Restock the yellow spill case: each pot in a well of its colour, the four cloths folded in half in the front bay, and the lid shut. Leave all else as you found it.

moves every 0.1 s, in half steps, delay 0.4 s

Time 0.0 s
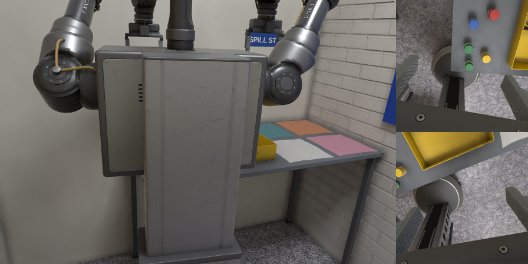C519 R563523538500600500598500521110e595457483 L451531543500600500598500521110e427464482

hold
L493502495
L484508490
L471516481
L458522474
L445530465
L433536457
L426540452e401508473
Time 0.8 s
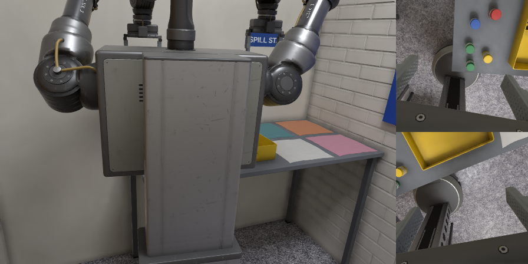C519 R564523538500600500598500521110e595457483 L449532542500600500598500521110e424464482

L422542451e405510470
L422542451e410514467
L422544451e412520466
L422544451e417522464
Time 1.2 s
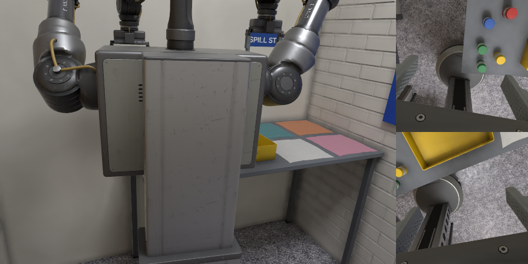C519 R563523538500600500598500521110e595457483 L437539535500600500598500521110e407465480

L422542451e423524461
L425542449e426524458
L423542449e429528455
L422542451e432530454
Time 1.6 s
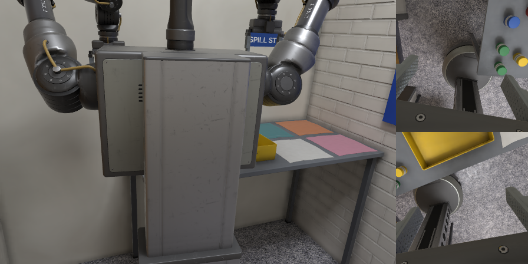C519 R563523538500600500598500521110e595457483 L423547526500600500598500521110e387468473

L424542451e436532453
L424542451e439532450
L424542451
L431538456
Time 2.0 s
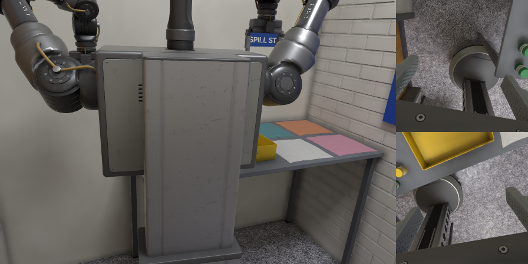C519 R563523538500600500598500521110e595457483 L404557514500600500598500521110e371473464

L443532462
L457524472
L470516478
L483510488
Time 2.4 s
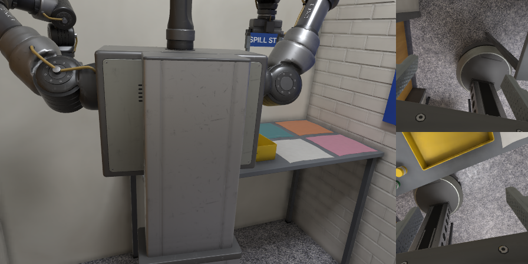C519 R563523538500600500598500521110e595457483 L388566504500600500598500521110e358481454

L493504495
hold
hold
hold
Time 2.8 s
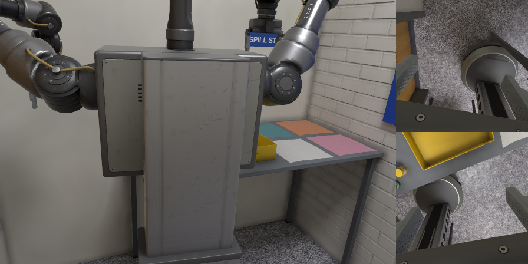C519 R563523538500600500598500521110e595457483 L379571499500600500598500521110e350487447

hold
R505500498
R512500496501498503500
R523502496501498504500
R532504493500498506500e526504480
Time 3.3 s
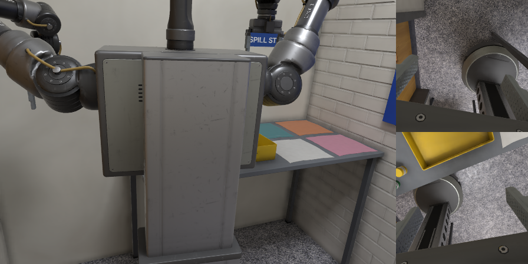C519 R563523538500600500598500521110e595457483 L379571499500600500598500521110e350487447

R539508491500496506500e531506473
R543510486501494509500e541510468
R549516482500494511500e548518466
R552520480502492513500e554522462
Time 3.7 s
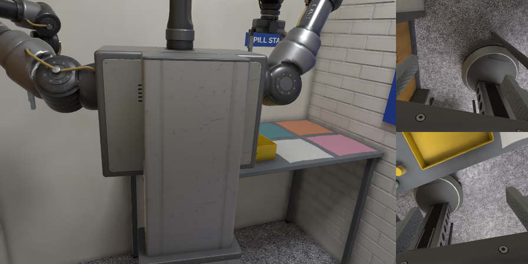C519 R566523537498600500598502522110e598458482 L379571499500600500598500521110e350487447

R555528477501490515500e559530460
R553534472502488518500e564536457
R550542469501486520500e567544456
R542550466502482524500e569552457
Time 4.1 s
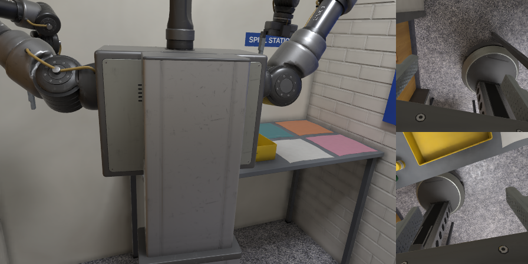C519 R576526534491600501596509526110e606460476 L379571499500600500598500521110e350487447

R532560465502478529500e570564459
R520568463504474531500e567574462
R505574463506470532500e565582468
R486578461508466537500e562592476
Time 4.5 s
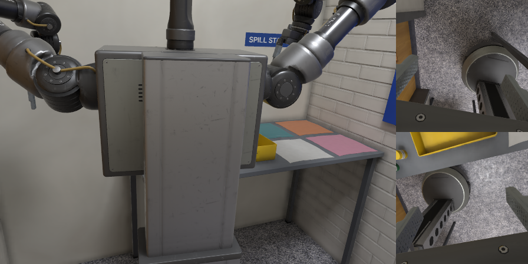C519 R586533528477597501591521535110e619468467 L379571499500600500598500521110e350487447

R467578462509462539500e557600484
R448576462512458543500e548608496
R430572464516454544500
R411570470520452545500
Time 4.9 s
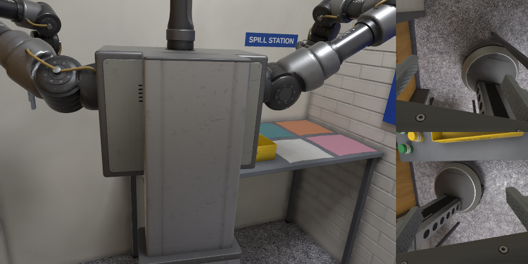C519 R589548520455589497575539553110e634483458 L379571499500600500598500521110e350487447

R396570482526454546500e519616541
R381574500536458543500e506624560
R367578526544470537500
R358582553549486530500
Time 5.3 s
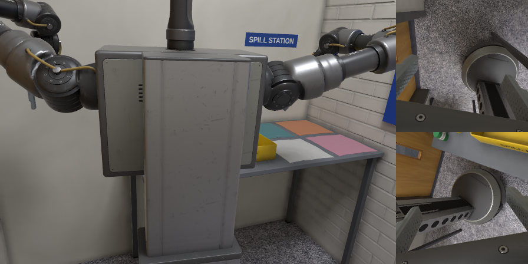C519 R577564513432572488540551577110e644505457 L379571499500600500598500521110e350487447

R358582568546502521500e465600590
R367576567536514511500e456580586
R377566551523514502500e445560593
R399554521505506491500e442540590
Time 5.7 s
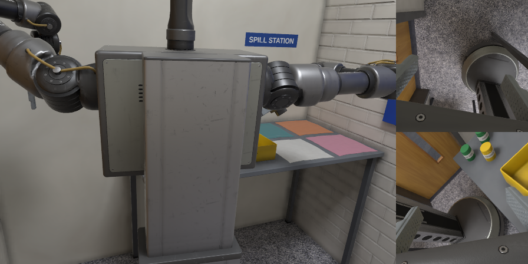C519 R551580515417554484503533594110e646530469 L379571499500600500598500521110e350487447

R434534495495496485500e449510575
R458524481489492479500e457486565
R477518475487490476500e459472560
R489514477489490473500e461460556
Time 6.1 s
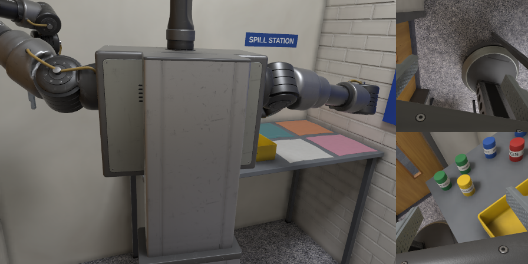C519 R524595526414551499506512599110e637549488 L379571499500600500598500521110e350487447

R499514480490490469500e459452553
R509512488493492468500e458446551
R517512493495494466500e462442540
R528510499498498465500e464434536
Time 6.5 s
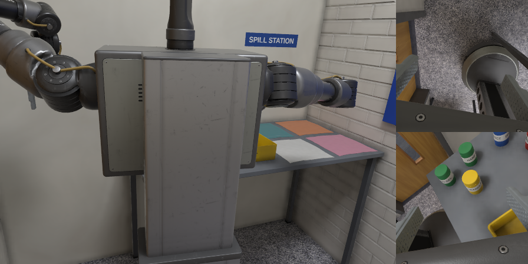C519 R516600523422562490502519598110e627548503 L379571499500600500598500521110e350487447

R535506504500500466500e466434528
R541502511502502465500e468430524
R543500516502504465500e465432521
R546494519504504465500e469434516
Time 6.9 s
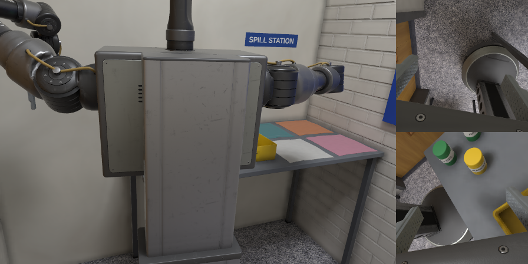C519 R518602520440578482502524597110e619537513 L379571499500600500598500521110e350488447

R550490520507506469500e472436507
R551488523508508471500e476436502
R551486523508510473500e475440499
R551482523508510473500e477444498
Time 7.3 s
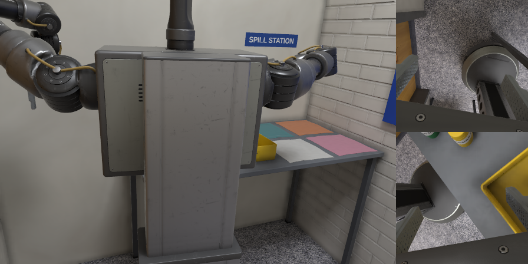C519 R527603523460590484510521597110e613523519 L379571499500600500598500521110e350487447

R546480521509508476500e478450496
R542480519507508479500e483454494
R538482518507508481500e488460493
R535482515506508483500e488466493
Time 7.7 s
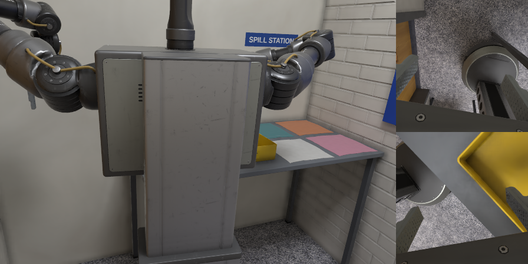C519 R537600527479597491520513597110e608510519 L379571499500600500598500521110e350487447

R529484513505508487500e489472494
R523488508503506491500e494478494
R514492507505504493500e495484496
R509496503e494490498
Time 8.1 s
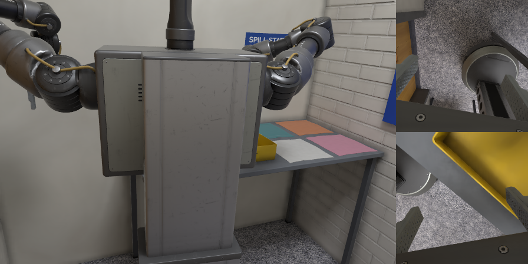C519 R546596531493600497527505596110e605501518 L379571499500600500598500521110e350487447

Re498494499
hold
R500500500
hold
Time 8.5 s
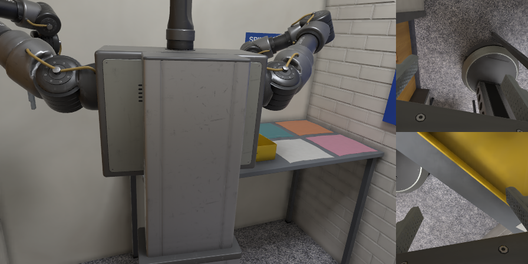C519 R550593533500600500531500595110e603496517 L379571499500600500598500521110e350487447

R498498499
R491494497500498500500e494506504
R479488493500494500500e493508508
R465480490500490500500e479498511
R452472487500488500500
R438464482500486500500
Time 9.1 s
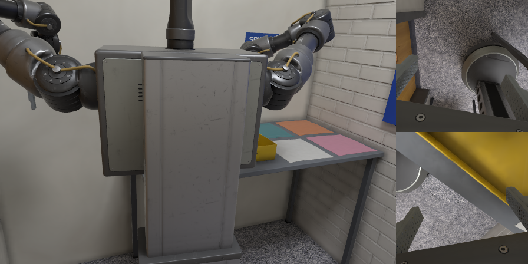C519 R551593533500600500531500595110e603495517 L379571499500600500598500521110e350487447

R425456479500482500500
R419452477500480500500
R417450476500480500500
R417450476500480500500e424454498
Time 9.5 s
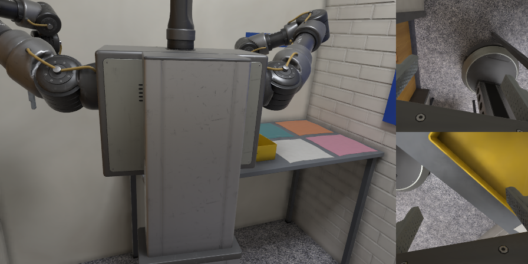C519 R544589531500600500525500597110e598494519 L379571499500600500598500521110e350487447

R417450476500478500500e424454494
R417452476498478499500e425458490
R421454478498480499500
R431460479500484500500
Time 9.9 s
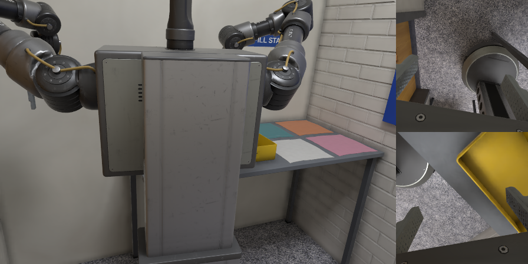C519 R528580527500600500512500599110e584486521 L379571499500600500598500521110e350487447

R442466483499486502500
R457474489499488502500
R471482492500492500500
R485490495500496500500
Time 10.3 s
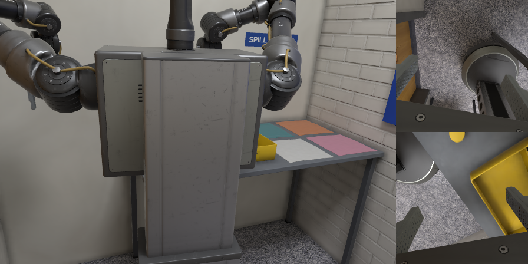C519 R510570522501600500497500600110e568477519 L379571499500600500598500521110e350487447

R494496498
hold
hold
hold
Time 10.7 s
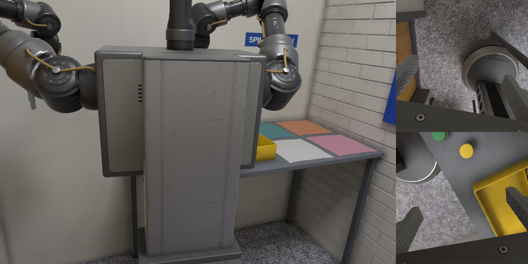C519 R501564520501600500488500599110e560473517 L379571499500600500598500521110e350487447

hold
B500500499
B500500494
B500500487
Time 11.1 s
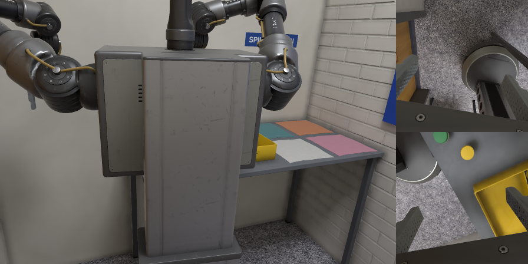C519 R500563519501600500487500599110e559473517 L379571499500600500598500521110e350487447

B500500478
B500500470
B500500463
B500500457
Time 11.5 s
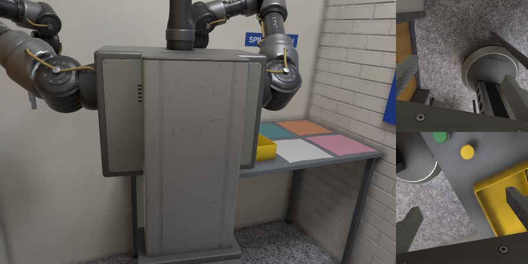C519 R501563519501600500488500599110e560473517 L380571500500600500598500520110e350487447

R503500499 L502500501 B500500451
B500500445
B500500438
L504498501 B500500433
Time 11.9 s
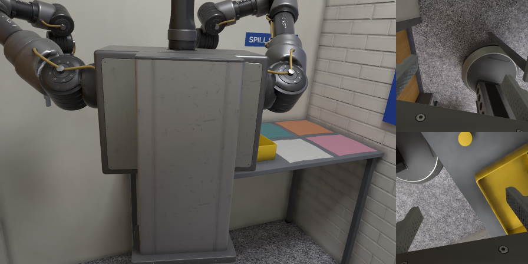C519 R510563518501600500498500600110e568473511 L388571510500600500599500511110e353487459

B500500428
B500500424
R503500499 B500500421
B500500418
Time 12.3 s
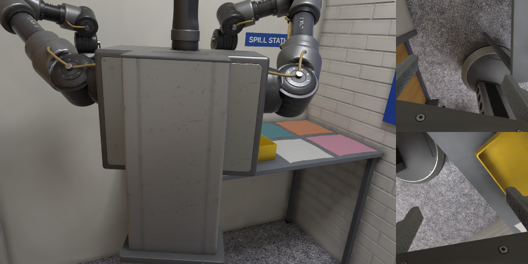C519 R525563515501600500512500599110e583473499 L403571524500600500600500497110e362487481

B500500416
B500500414
B500500413
B500500412
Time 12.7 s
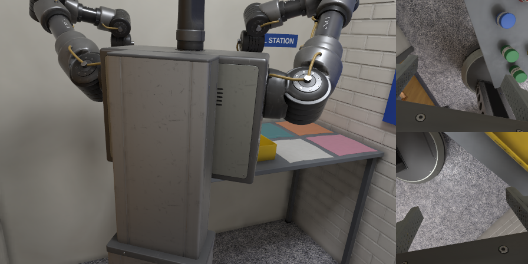C519 R550563504500600500536500593110e599473477 L434571544500600500596500472110e380487508

B500500413
B500500415
L500500500 B500500416
B500500418
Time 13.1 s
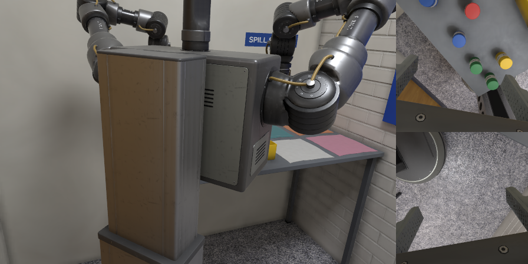C519 R571563488500600499558500581110e612473449 L468571555500600500586500449110e407487533

B500500422
B500500426
B500500430
B500500435
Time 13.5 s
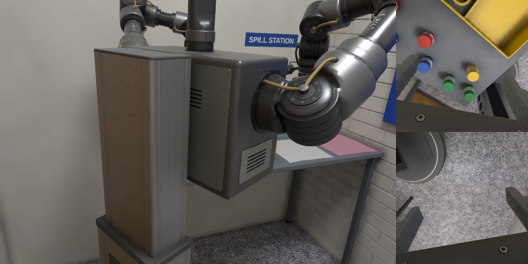C519 R586563466500600499576500564110e617473419 L504571557500600500571500429110e440487552

B500500441
B500500447
R499500502 L497500501 B500500453
B500500460
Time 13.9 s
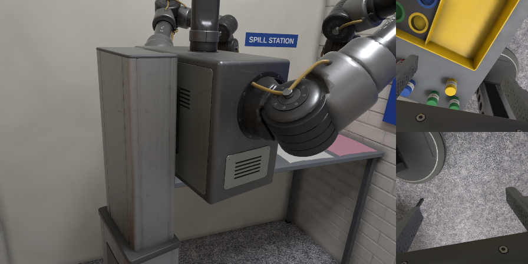C519 R596563445500600500588500547110e615473392 L534571551500600500554500416110e471487560

B500500466
L497500501 B500500473
B500500481
B500500489
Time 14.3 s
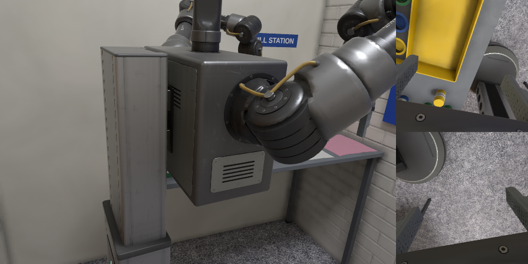C519 R599564430500600500594500533110e610473373 L554571544500600500541500409110e495487562

R499498504 L497500501 B501500496
B505500500
R499500502 B512500501
L502500501 B521500501
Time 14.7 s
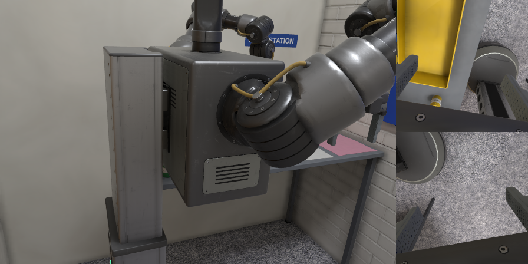C519 R600564422500600500597500526110e606473364 L563571539500600500534500406110e507487562

B529500501
B537500501
B544500501
B551500501
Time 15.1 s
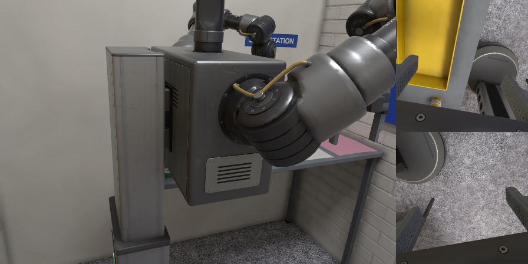C519 R602563423500600500597500526110e608473364 L566571540500600500534500406110e510488562

B556500501
B561500501
B565500501
B569500501
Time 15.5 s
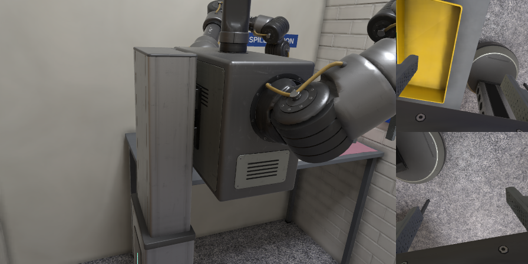C519 R618563429500600500597500526110e622473369 L581571546500600500534500406110e523487567

B572500501
B573500501
B575500502
B574500502
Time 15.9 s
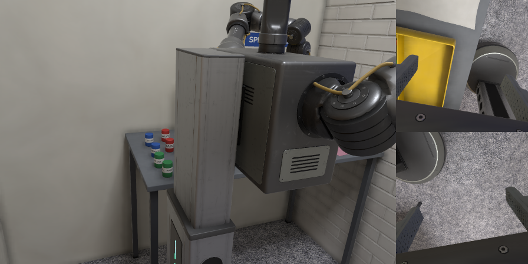C519 R643563438500600500597500526110e646473378 L606571555500600500534500406110e547487576

B574500502
B570500501
B568500501
B564500501
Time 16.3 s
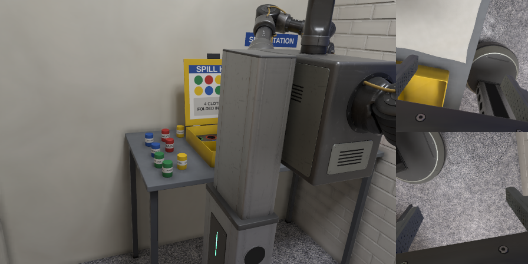C519 R672563449500600499596500526110e674473389 L634571566500600500534500406110e575487586

B560500501
B553500501
B547500501
B541500501
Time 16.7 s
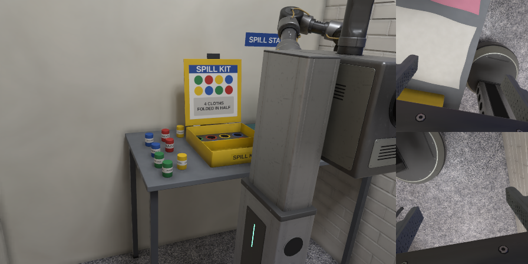C519 R700564460500600499596500527110e702473399 L662571576500600500535500406110e602487597

B533500501
B526500500
B518500500
B510500500
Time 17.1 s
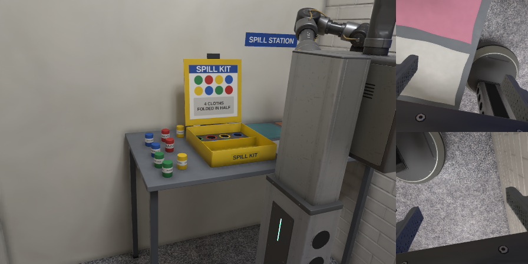C519 R720564468500600499596501527110e724473408 L682571584500600500535500406110e623487605

B503500502
B500500507
L496498499 B500500516
B500500526
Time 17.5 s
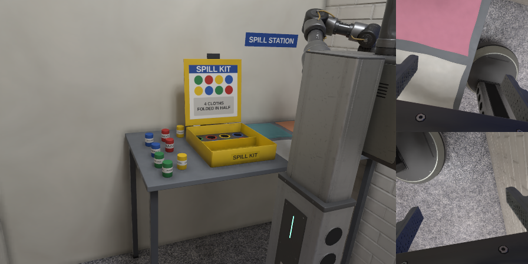C519 R730564472500600499596501527110e735473412 L691571588500600500535500406110e634487609

L501502504 B500500534
R501500504 B500500543
B500500550
L496498499 B500500557
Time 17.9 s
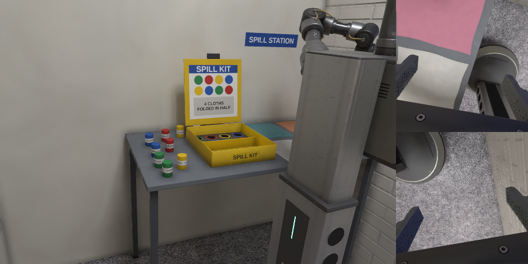C519 R729563474500600500595500530110e737473415 L687571589500600500538500407110e632487609

B500500564
L498500499 B500500569
B500500574
B500500578
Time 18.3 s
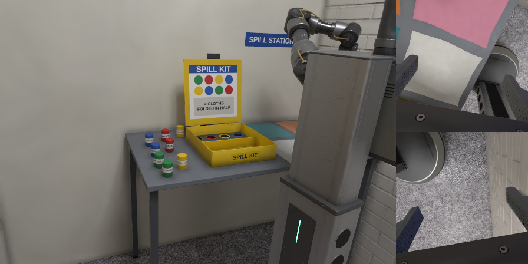C519 R726563488500600499591500542110e742473429 L670571597500600500550500413110e614488609

B500500581
R498500499 L498500499 B500500584
B500500585
L498500499500498500500 B500500587
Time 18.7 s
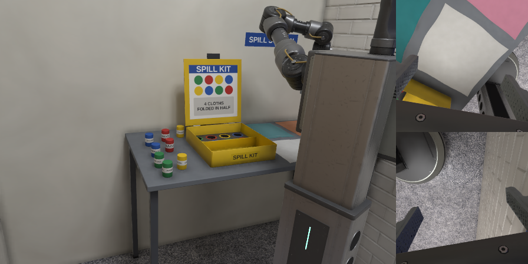C519 R719564509500600499580500560110e746473453 L641571603500600500566500425110e584488604

B500500585
B500500584
L501498498 B500500581
B500500578
